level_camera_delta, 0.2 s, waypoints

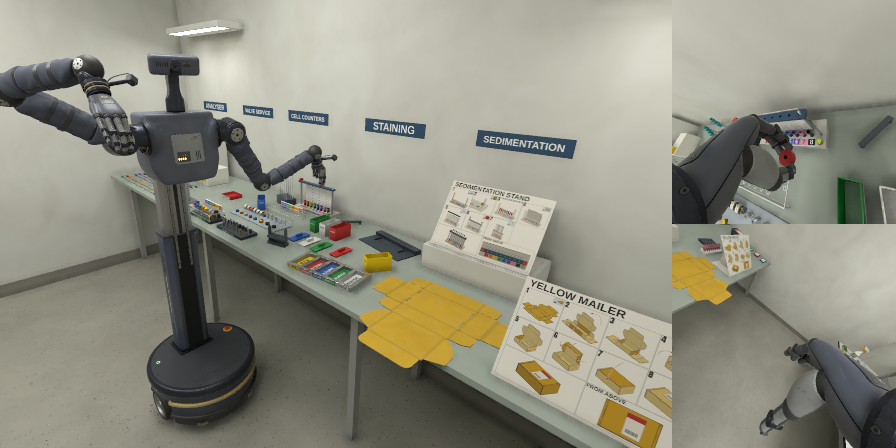R -592 178 1039, 0 100 0, 72 0 -69, 96, tips 15 -12 123, 21 106 124, 4 106 125, -13 107 122, -28 104 102. L -70 538 2022, 0 100 0, -16 0 -99, 18, tips 15 -30 124, 24 -63 125, 6 -63 125, -10 -43 56, -22 -41 51. Base. Camera 777, 1 36 93, 100 -2 0

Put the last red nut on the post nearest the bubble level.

R500500501t500500500 L516496524500497500485t501490497i499506498m500504498r500500500l501500500 B500500500
